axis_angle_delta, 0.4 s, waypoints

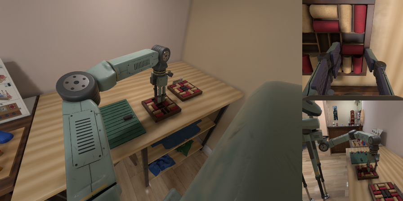R 574 -464 48, 0 -1 -100, 97 -25 0, 48. Base. Camera 217 -59 475, 55 -53 -65, -70 -72 0

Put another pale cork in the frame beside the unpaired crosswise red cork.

position: 0.1 0.1 0.7; gripper: 5.4
base: 0.0 0.0 0.0
